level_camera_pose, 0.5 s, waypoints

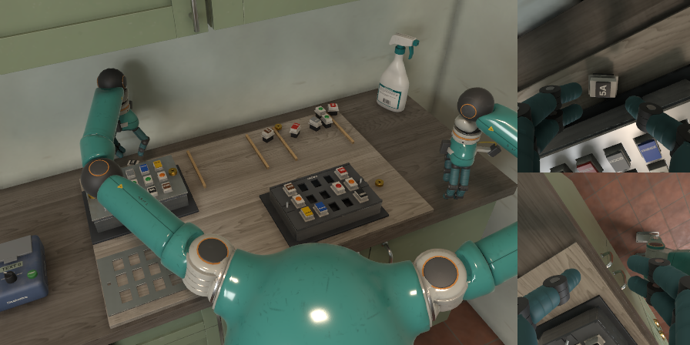R 442 819 865, 0 100 0, -10 0 -99, 45, tips 0 -31 145, 12 30 146, -12 31 147. L -404 882 1105, 0 100 0, 99 0 -11, 41, tips 0 30 145, 12 -29 147, -12 -28 147. Base. Camera 1880, -2 66 75, 100 3 0
R611705466500600500490500401045t500500500i500500500m500500500 L399720526500600500599500489041t500500500i500500500m500500500 B500500500

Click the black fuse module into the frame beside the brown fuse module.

L399730526500600500600500490025t500489500i500511500m500511500
